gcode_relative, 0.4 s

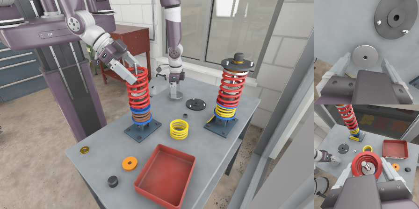R 443 37 262, 59 36 -72, 52 -86 0, 80. L 400 337 37, 3 1 -100, 40 -92 0, 94. Base. Camera 838 -279 479, -57 59 -57, 74 67 -4

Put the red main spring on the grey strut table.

T1 G91 G1 X-2.1 Y-0.2 Z88.3 A0.0 B0.0 C0.0 S69.8
T2 G91 G1 X-10.2 Y-63.7 Z62.6 A4.7 B-10.6 C-9.5 S74.0
